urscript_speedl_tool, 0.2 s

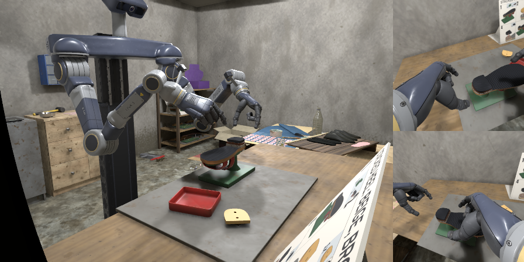R 56 153 884, 45 74 50, 79 -6 -62, 50, tips 15 2 124, 15 91 126, 6 43 74, -10 40 66, -21 39 60. L 190 185 994, -29 88 -38, -79 0 61, 50, tips 15 -2 124, 15 -91 125, 6 -43 74, -10 -40 66, -21 -39 60. Base. Camera 361, 0 21 98, 100 1 0

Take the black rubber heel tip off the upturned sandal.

speedl(in_tool([0.088, 0.002, 0.196, 0.16, -0.12, 0.07]), a=5) # right
rq_move(122) # right
set_thumb([0.000, 0.000, 0.000]) # right
set_index([0.000, 0.000, 0.000]) # right
set_middle([0.000, 0.000, 0.000]) # right
set_ring([0.000, 0.000, 0.000]) # right
set_little([0.000, 0.000, 0.000]) # right
speedl(in_tool([0.004, 0.001, 0.010, 0.00, 0.00, 0.00]), a=5) # left
rq_move(121) # left
set_thumb([0.000, 0.000, 0.000]) # left
set_index([0.000, 0.000, 0.000]) # left
set_middle([0.000, 0.000, 0.000]) # left
set_ring([0.000, 0.000, 0.000]) # left
set_little([0.000, 0.000, 0.000]) # left
set_base([0.000, 0.000, 0.00])
